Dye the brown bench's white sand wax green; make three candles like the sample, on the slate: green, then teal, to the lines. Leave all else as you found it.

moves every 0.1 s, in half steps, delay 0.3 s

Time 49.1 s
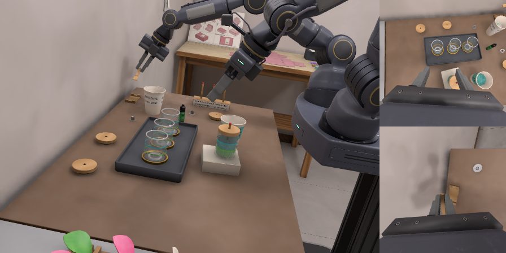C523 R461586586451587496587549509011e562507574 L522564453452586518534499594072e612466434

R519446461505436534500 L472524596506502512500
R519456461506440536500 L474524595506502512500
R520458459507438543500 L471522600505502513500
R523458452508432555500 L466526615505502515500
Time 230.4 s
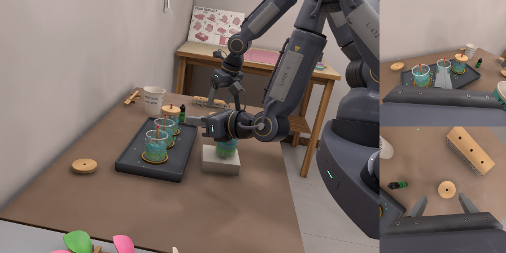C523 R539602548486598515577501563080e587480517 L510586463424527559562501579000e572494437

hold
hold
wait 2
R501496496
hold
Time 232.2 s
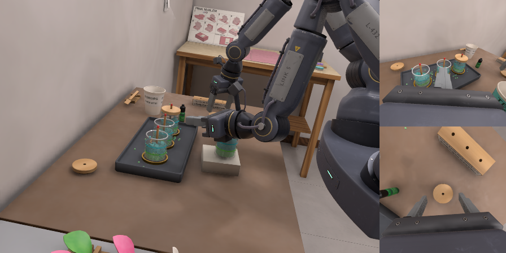C523 R540609551489598516580500560080e582485518 L510586463424527559562501579000e572494437

hold
hold
R500498498502500500474
hold
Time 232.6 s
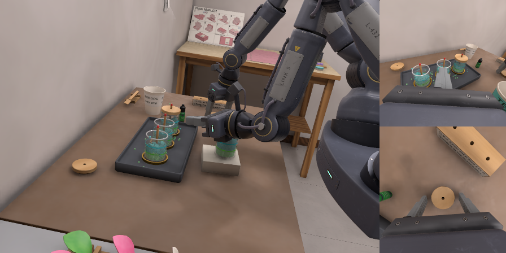C523 R539614552489598516580499560080e579489520 L510586463424527559562501579000e572494437

hold
hold
hold
hold
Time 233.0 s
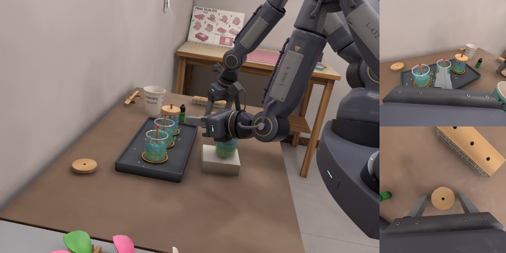C523 R539614552489598517580499560080e579489519 L510586463424527559562501579000e572494437

hold
hold
R502488498500500500496
R501476496
R496450489500496502500
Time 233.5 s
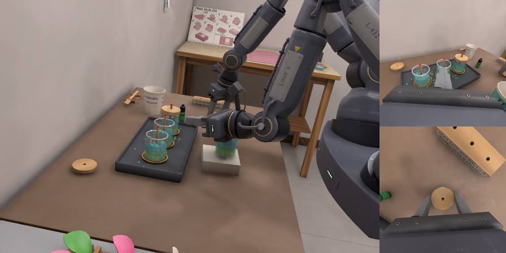C523 R539614552489598517580499560057e579489519 L510586463424527559562501579000e572494437

R492424480500494500500
R481404459500488500500
R468396433500480500500
R459410411500472500500
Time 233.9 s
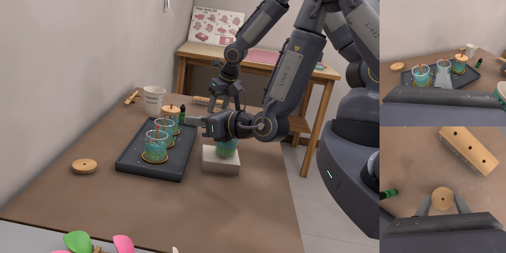C523 R538605550488598516579500561057e584483517 L510586463424527559562501579000e572494437

R450424394500468500500
R443440380500464500500
R442454376500462500500
R439464371500460500500
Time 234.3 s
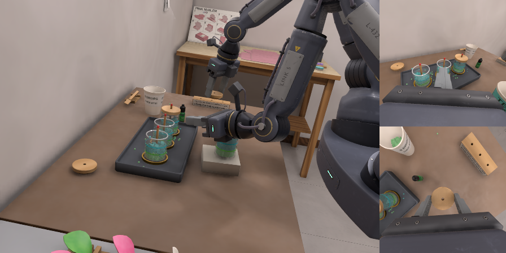C523 R529586533485598513566500575057e592474508 L510586463424527559562501579000e572494437

R439472371500460500500
R440480369500460500500
R440486369500460500500
R438492369500460500500
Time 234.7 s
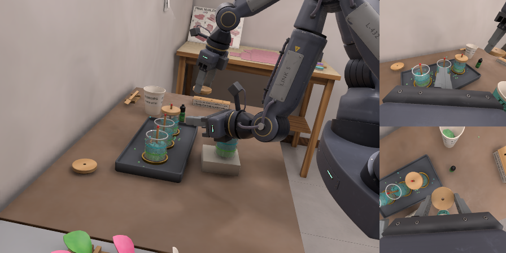C523 R518579510483598510546499589057e591473502 L510586463424527559562501579000e572494437

R438498369498460502500
R439506371498462502500
R444514378500464502500
R453524399500468500500
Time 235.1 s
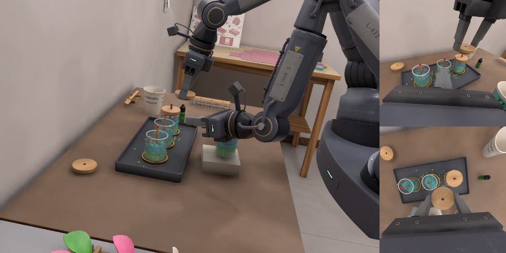C523 R502576479481598504514499599057e581480490 L510586463424527559562501579000e572494437

R466528425500476500500
R480522454500486502500
R492512480500494502500
R499504494
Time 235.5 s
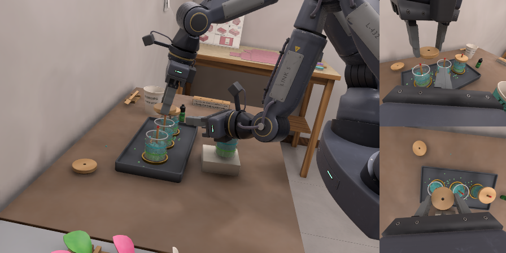C523 R492581457481598499491499600057e571491481 L510586462424527559562501579000e572494437

hold
hold
hold
hold
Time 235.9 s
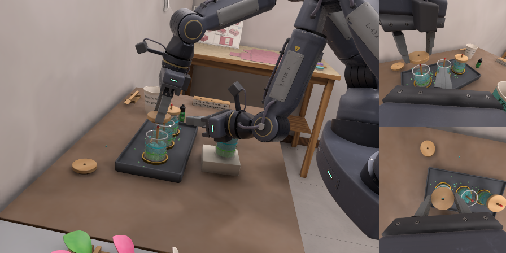C523 R491583454480598499488499599057e570493479 L510586463424527559562501579000e572494437

hold
R503498503
hold
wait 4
R502502500
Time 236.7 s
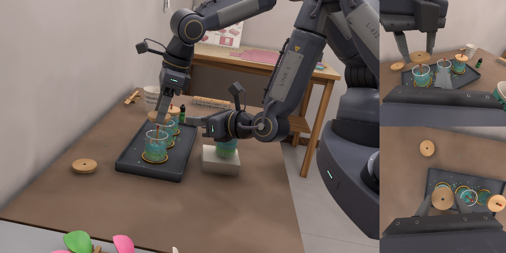C523 R491583455480598499488499599057e570493480 L510586462424527559562501579000e572494437

R502506500
R504512501
R504516499
R502518498
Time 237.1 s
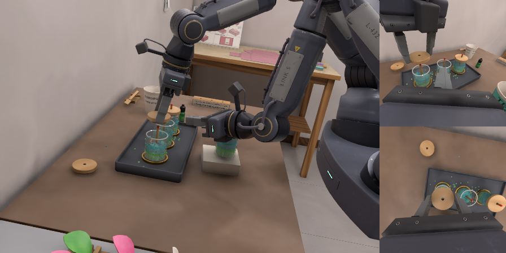C523 R491584455480598499488499599057e569493480 L510586462424527559562501579000e572494437

R500516500
R502512500
R502506500
R502502500
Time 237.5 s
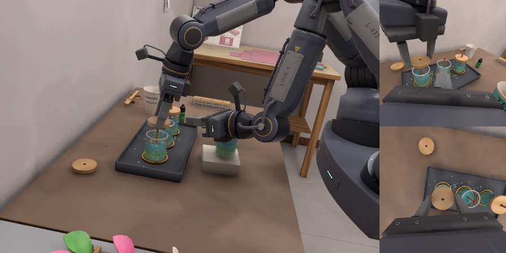C523 R491588455480598499488499599057e568494479 L510586462424527559562501579000e572494437

hold
hold
hold
R502502498
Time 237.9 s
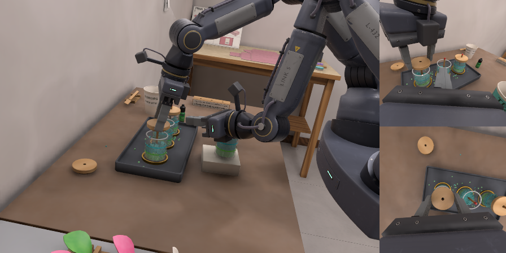C523 R491589455480598499488499599057e568495479 L510586462424527559562501579000e572494437

R502508498
R502514500
R502518500
R502518500
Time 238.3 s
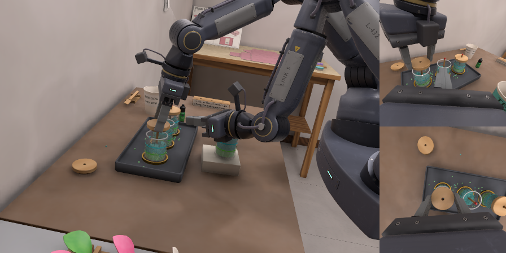C523 R491590455480598499488499599057e568495479 L510586462424527559562501579000e572494437

R502516500
R502510500
R502506498500500500518
hold
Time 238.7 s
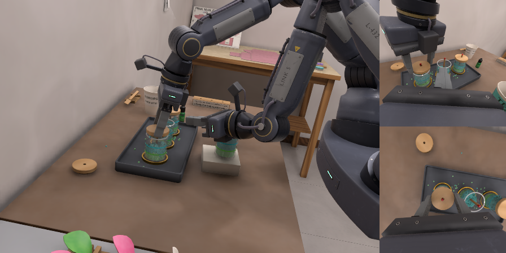C523 R491594455480598499488499599057e567497479 L510586462424527559562501579000e572494437

hold
R504500501
hold
hold
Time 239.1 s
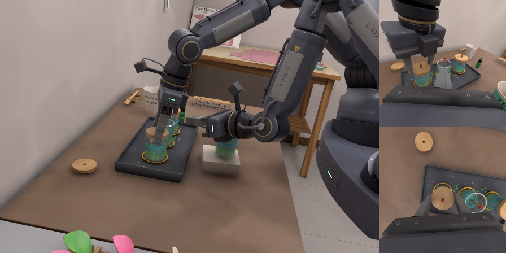C523 R491594455480598499489499599065e566497478 L510586462424527559562501579000e572494437

hold
hold
hold
hold
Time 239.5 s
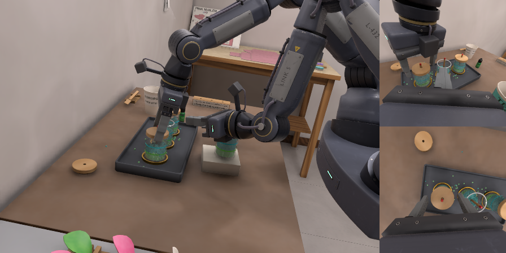C523 R491595455480598499489499599075e566497479 L510586462424527559562501579000e572494437

hold
R504488499
R506476499
R510452502
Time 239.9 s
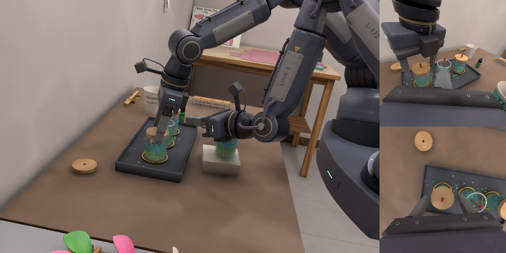C523 R491595455480598499489499599075e566497479 L510586462424527559562501579000e572494437

R515434507500500502500
R532426524499504504500
R549430544500506508500 L498498498500500500540
R571442567501510513500 L485494493497498493540
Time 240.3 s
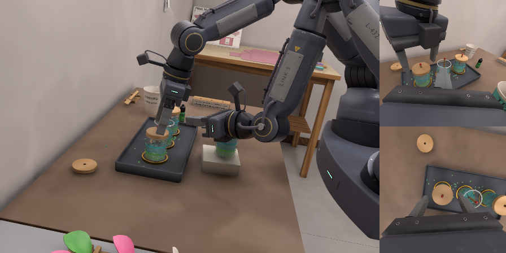C523 R492588455480598498488499599075e568494479 L510586462424527559562501579000e572494437

R589456586501514515500 L467492484495494485540
R598462592501516515500 L435494471490486473540
R598466594501514515500 L407498458484480462540
R600466594502514517500 L389504448482476455540
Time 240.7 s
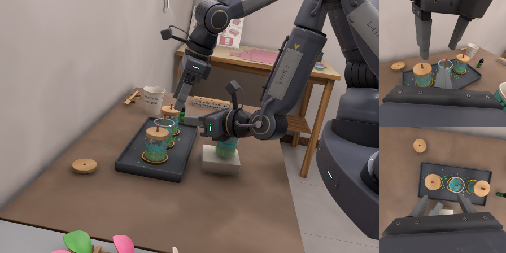C523 R506574469472596500496498600075e587476489 L506585461425532558560499580000e572491434

R600468594500514516500 L386514443480472452540
R596468592501514515500 L386524441478470452540
R589470588501514515500 L385530439478468454529
R566478562500510510500 L392538441478468460500
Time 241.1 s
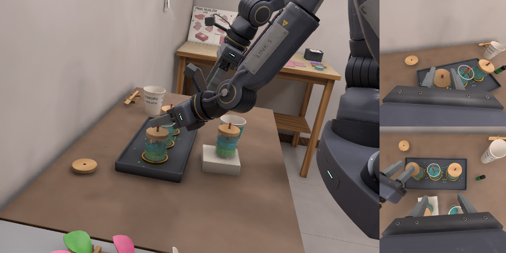C523 R524567486461592504505498600075e604466497 L487586453429556543548493588043e570486423

R544486541501506506500 L405548448481470465500
R522492521502504502500 L431554462486478472500
L455552473490486481500
L478534487494492490500
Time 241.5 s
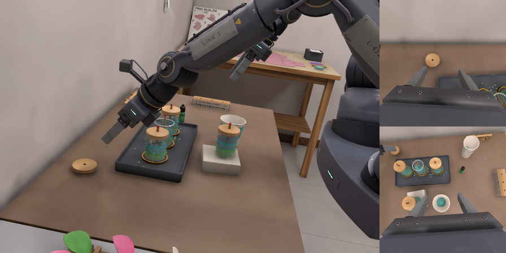C523 R541562502453588506513500599075e630463512 L461594440446583515522497597080e550501402

L495516497
L500504500
hold
hold
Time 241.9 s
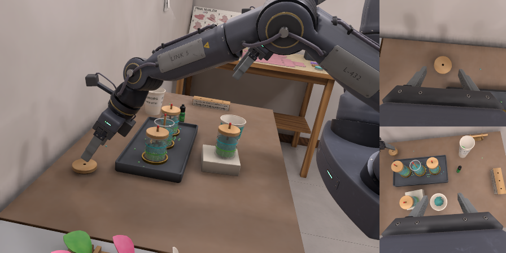C523 R542562503453588507514500599075e632464513 L454603437453588507515500599080e544512404

hold
hold
L502498498
hold
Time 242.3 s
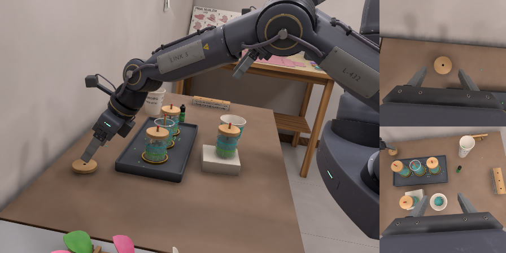C523 R542562503453588507514499599075e632464513 L454603437453588507515500599080e544513404

hold
L498506500
L494516501
L487530501
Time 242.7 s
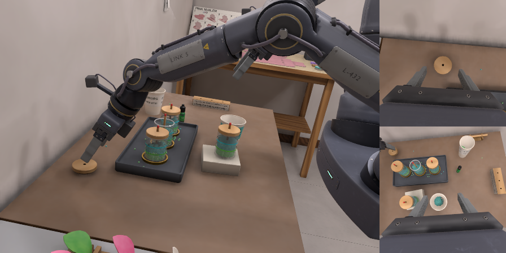C523 R542562503453588507514499599075e632464513 L454603437453588507515500599080e544512404

L483536502
L483538502
L485530503500498502500
L490520500
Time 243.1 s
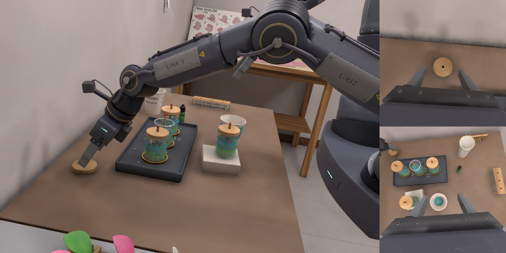C523 R542562503453588507514499599075e632464513 L452608437453588507515500599080e543516405

L496510501
L498502500502500500500
hold
hold
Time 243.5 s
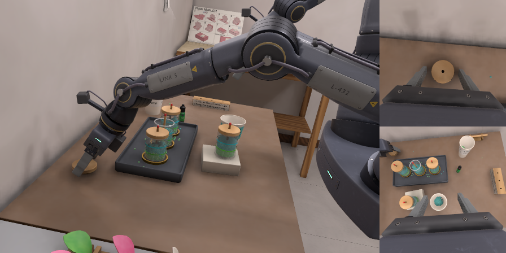C523 R542562503453588507514499599075e632464513 L449614438452588506514501599080e540525406

L502498498500500500474
hold
hold
hold
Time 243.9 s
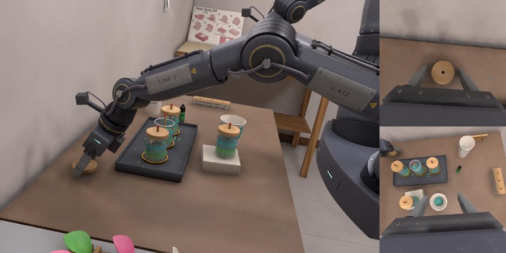C523 R542562503453588507514500599075e632464513 L449614438452588507514500599080e540525406

hold
hold
hold
L502498500500500500494
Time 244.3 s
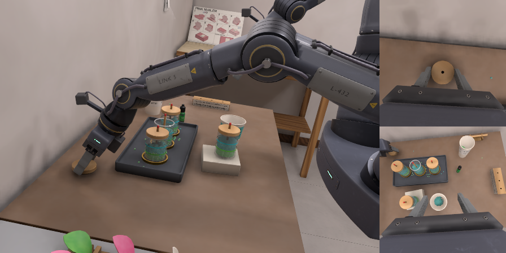C523 R542562503453588507514499599075e632464513 L449614438452588507514500599058e540525406

hold
hold
hold
hold
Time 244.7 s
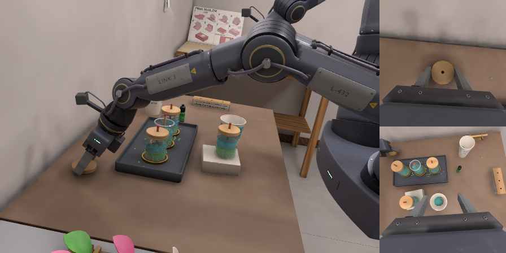C523 R542562503453588507514499599075e632464513 L449614438453588507514500599058e540525406

hold
hold
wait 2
L502490498
L504480499
